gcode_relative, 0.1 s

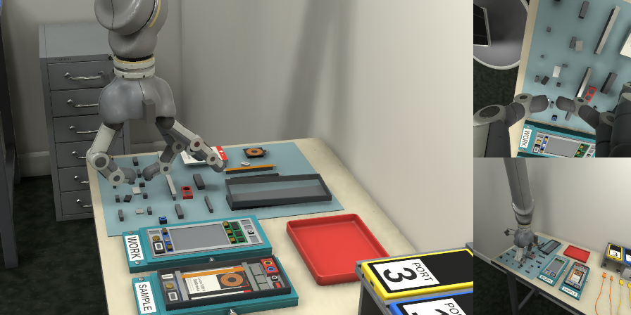R 437 -171 43, 0 0 -100, 100 4 0, 11, tips 0 -18 158, 30 119 162, 0 16 160, -30 124 157. Base. Camera 130 -1182 590, 38 81 -44, 91 -42 1

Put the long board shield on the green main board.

G91 G1 X1.0 Y8.3 Z-2.6 A0.0 B0.0 C-2.6 S10.8
